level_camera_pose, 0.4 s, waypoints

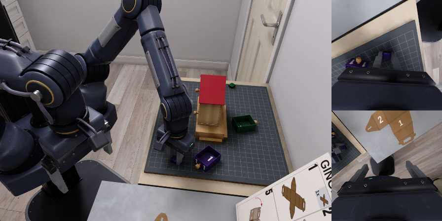R -171 444 325, 0 100 0, -61 0 -80, 110. L 25 676 525, 0 100 0, -80 0 60, 23. Base. Camera 700, -1 66 75, 100 1 0
R457611331500600500439500420110 L506669381500600500420500560023 B500500500

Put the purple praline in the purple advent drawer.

L507664381501600500418500557022
